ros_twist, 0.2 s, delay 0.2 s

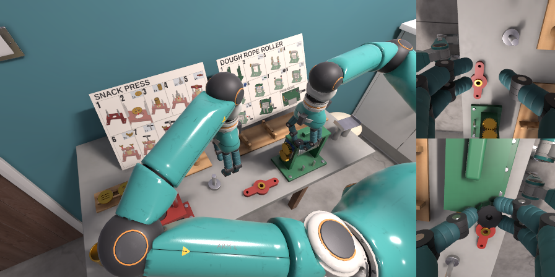R 370 14 166, 1 0 -100, -97 -24 -1, 16, tips 0 -16 145, 12 16 146, -12 19 147. L 365 283 221, -1 0 -100, 100 0 -1, 28, tips 0 23 145, 12 -22 147, -12 -22 147. Base. Camera 54 446 726, 61 -24 -75, -41 -91 -5

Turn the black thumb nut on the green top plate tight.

right_twist: {linear: {x: -0.006, y: -0.004, z: -0.001}, angular: {x: 0.01, y: -0.03, z: -2.20}}
right_gripper: {position: 0.001}
right_thumb: {thumb_x: 0.000, thumb_y: 0.006, thumb_z: -0.001}
right_index: {index_x: 0.000, index_y: -0.010, index_z: 0.000}
right_middle: {middle_x: 0.000, middle_y: -0.005, middle_z: 0.000}
left_twist: {linear: {x: 0.000, y: 0.000, z: 0.000}, angular: {x: 0.00, y: 0.00, z: 0.00}}
left_gripper: {position: 0.028}
left_thumb: {thumb_x: 0.000, thumb_y: 0.000, thumb_z: 0.000}
left_index: {index_x: 0.000, index_y: 0.000, index_z: 0.000}
left_middle: {middle_x: 0.000, middle_y: 0.000, middle_z: 0.000}
cmd_vel: {linear: {x: 0.000, y: 0.000}, angular: {z: 0.00}}
